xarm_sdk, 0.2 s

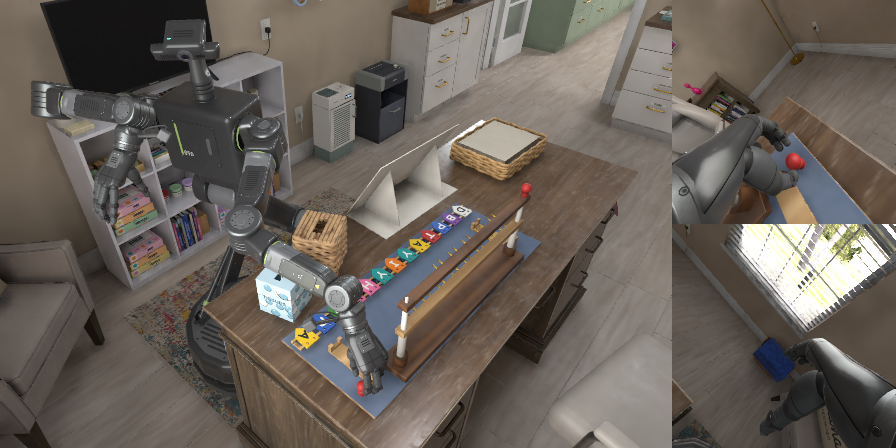R 430 76 1148, 0 0 -100, 100 0 0, 96, tips 15 -12 123, 21 106 124, 4 106 125, -13 107 122, -28 104 102. L 446 709 842, 0 0 -100, -54 -84 0, 37, tips 15 -21 124, 24 -73 125, 6 -73 125, -10 -40 66, -22 -39 60. Base. Camera 1067 950 1838, -70 -35 -62, -43 90 -1
right.set_servo_cartesian([430.0, 76.3, 1148.1, -179.7, 0.3, 90.1])
right.set_gripper_position(850)
right.move_thumb(14.9, -12.0, 123.1)
right.move_index(21.1, 105.6, 124.2)
right.move_middle(3.9, 106.3, 125.3)
right.move_ring(-12.6, 106.7, 121.6)
right.move_little(-28.2, 104.4, 102.2)
left.set_servo_cartesian([446.0, 709.1, 841.7, 180.0, 0.1, -32.8])
left.set_gripper_position(329)
left.move_thumb(14.9, -20.5, 124.4)
left.move_index(23.7, -72.7, 125.3)
left.move_middle(6.5, -72.7, 125.2)
left.move_ring(-10.0, -40.3, 66.1)
left.move_little(-21.6, -39.0, 59.6)
base.move(0.0, 0.0, 0.0)

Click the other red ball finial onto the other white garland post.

right.set_servo_cartesian([430.2, 76.3, 1148.1, -179.7, 0.3, 90.1])
left.set_servo_cartesian([446.5, 709.1, 823.5, 180.0, 0.1, -32.8])
left.move_thumb(14.8, -20.6, 124.4)
left.move_index(23.6, -72.8, 125.3)
left.move_middle(6.5, -73.3, 125.2)
left.move_ring(-10.1, -40.4, 66.1)
left.move_little(-21.2, -39.0, 59.4)
base.move(-0.2, 0.1, 0.0)
